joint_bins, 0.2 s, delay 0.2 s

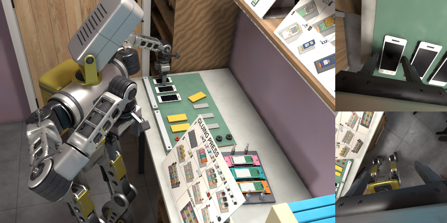R joints 108 41 -64 116 -58 116 -94, 307 -150 419, 0 0 -100, 0 -100 0, 110. L joints 102 140 -121 79 -95 65 -13, -36 658 28, 0 0 -100, 71 -71 0, 59. Torso joints 460. Base. Camera 765 -744 1211, -36 66 -66, 86 51 5

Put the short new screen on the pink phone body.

128 128 128 128 128 128 128 255 123 128 131 131 131 128 129 99 128 128 128 128
